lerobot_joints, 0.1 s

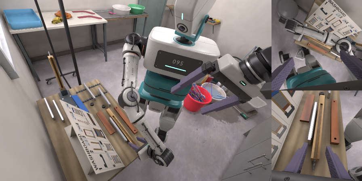R joints 67 -10 -112 47 90 -106 8, 360 -87 61, -40 -57 -72, -82 58 0, 50. L joints 112 35 -71 97 127 -95 77, 374 51 530, -9 -43 -90, 5 -90 42, 128. Torso joints 389. Base. Camera 702 -89 832, -70 -10 -71, -27 95 13
{"right_j1.pos": 67.2, "right_j2.pos": -10.3, "right_j3.pos": -112.2, "right_j4.pos": 47.0, "right_j5.pos": 90.4, "right_j6.pos": -105.6, "right_j7.pos": 7.7, "right_grip.pos": 39, "left_j1.pos": 111.8, "left_j2.pos": 35.0, "left_j3.pos": -71.2, "left_j4.pos": 97.0, "left_j5.pos": 126.9, "left_j6.pos": -94.5, "left_j7.pos": 76.5, "left_grip.pos": 100, "t1.pos": 388.9, "forward.pos": 0.0, "left.pos": 0.0, "turn_left.pos": 0.0}

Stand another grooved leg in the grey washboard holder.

{"right_j1.pos": 65.3, "right_j2.pos": -10.8, "right_j3.pos": -112.9, "right_j4.pos": 44.7, "right_j5.pos": 89.2, "right_j6.pos": -104.3, "right_j7.pos": 6.5, "right_grip.pos": 39, "left_j1.pos": 111.8, "left_j2.pos": 35.0, "left_j3.pos": -71.2, "left_j4.pos": 97.0, "left_j5.pos": 126.8, "left_j6.pos": -94.5, "left_j7.pos": 76.5, "left_grip.pos": 100, "t1.pos": 388.9, "forward.pos": 0.0, "left.pos": 0.0, "turn_left.pos": 0.0}
